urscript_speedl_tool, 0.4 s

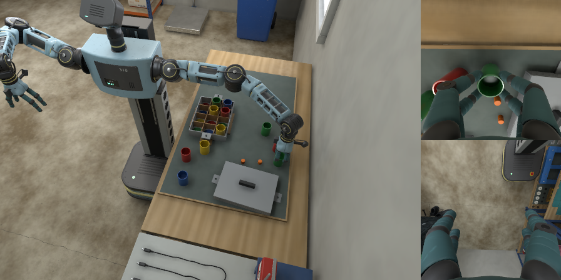R -796 903 881, 0 100 0, 98 0 -18, 112, tips 19 -66 131, 19 66 131, -19 66 131, -19 -66 131. L 324 1063 719, 0 100 0, -22 0 -97, 26, tips 18 21 130, 19 -21 131, -19 -22 131, -19 21 131. Base. Camera 1135, 1 80 61, 100 -1 0

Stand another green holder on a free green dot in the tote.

speedl(in_tool([-0.001, 0.001, 0.000, 0.00, 0.00, 0.00]), a=5) # right
rq_move(0) # right
set_thumb([0.000, 0.000, 0.000]) # right
set_index([0.000, 0.000, 0.000]) # right
set_middle([0.000, 0.000, 0.000]) # right
set_ring([0.000, 0.000, 0.000]) # right
speedl(in_tool([-0.014, 0.003, -0.054, 0.00, 0.00, 0.02]), a=5) # left
rq_move(233) # left
set_thumb([0.000, -0.004, -0.001]) # left
set_index([0.000, 0.006, -0.002]) # left
set_middle([0.000, 0.007, -0.003]) # left
set_ring([0.000, -0.006, -0.003]) # left
set_base([0.000, 0.000, 0.000])
